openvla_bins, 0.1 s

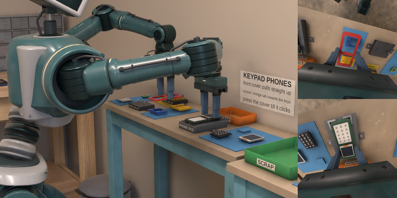R 195 44 1579, 2 98 22, -53 -18 83, 44. L 58 -16 1719, 2 98 22, -52 -18 83, 49. Base. Camera 440, -2 -98 -22

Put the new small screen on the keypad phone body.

128 124 127 128 128 128 123 128 128 128 128 128 128 96 128 128 128
